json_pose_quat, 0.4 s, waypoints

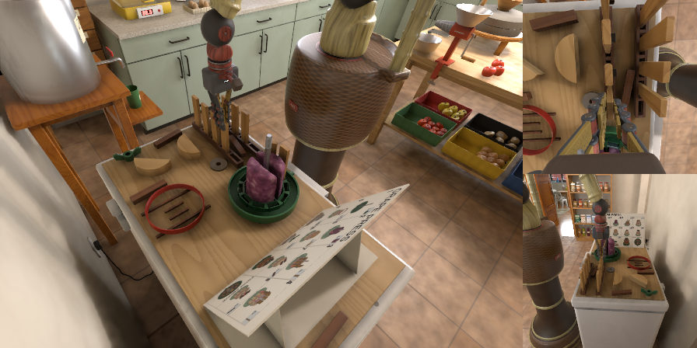R 497 39 149, -1 0 -100, -97 -22 1, 11. Base. Camera 746 709 674, -35 -58 -73, -88 46 6
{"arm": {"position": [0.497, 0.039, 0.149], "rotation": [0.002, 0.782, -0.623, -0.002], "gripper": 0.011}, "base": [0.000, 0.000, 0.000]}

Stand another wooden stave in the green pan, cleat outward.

{"arm": {"position": [0.497, 0.041, 0.173], "rotation": [0.003, 0.790, -0.613, -0.002], "gripper": 0.000}}
